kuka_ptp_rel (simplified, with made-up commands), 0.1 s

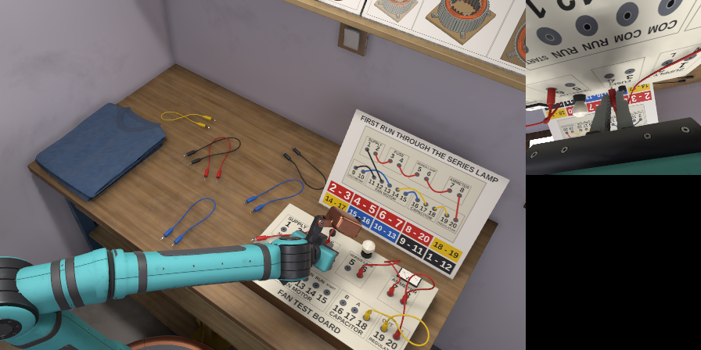R joints 68 -18 126 44 39 -63, 348 -451 101, 63 -39 -67, 53 85 0, 10. Camera -350 -359 1153, 66 6 -75, 9 -100 -1

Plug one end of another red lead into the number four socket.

PTP_REL {A1 0.01, A2 0.03, A3 0.09, A4 0.10, A5 -0.08, A6 -0.13}
GRIP(7.6)
